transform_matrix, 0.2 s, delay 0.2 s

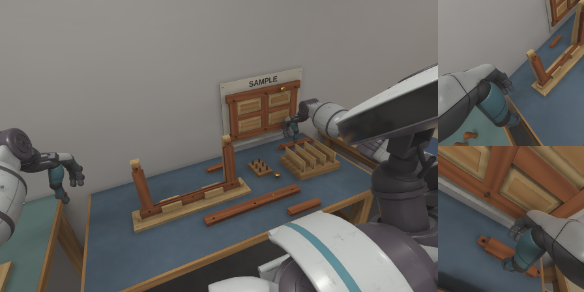R 1032 -467 872, -1 1 -100, 100 -6 -1, 59, tips 22 18 153, 34 98 155, 9 98 155. L 700 618 1135, 0 0 -100, -96 30 0, 61, tips 21 -17 153, 34 -99 155, 9 -99 154. Base. Camera -65 369 1610, 82 -28 -50, -37 -93 -9
right matrix: 0.056 0.998 -0.011 1.032 0.998 -0.056 0.005 -0.467 0.005 -0.011 -1.000 0.872; gripper: 0.059; thumb: 0.022 0.018 0.153; index: 0.034 0.098 0.155; middle: 0.009 0.098 0.155
left matrix: -0.296 -0.955 -0.003 0.700 -0.955 0.296 0.004 0.618 -0.003 0.004 -1.000 1.135; gripper: 0.061; thumb: 0.021 -0.017 0.153; index: 0.034 -0.099 0.155; middle: 0.009 -0.099 0.154
base: 0.000 0.000 0.000

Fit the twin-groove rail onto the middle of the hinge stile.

right matrix: 0.054 0.999 -0.006 1.033 0.999 -0.054 -0.001 -0.466 -0.001 -0.006 -1.000 0.858; middle: 0.009 0.098 0.154
left index: 0.034 -0.098 0.155
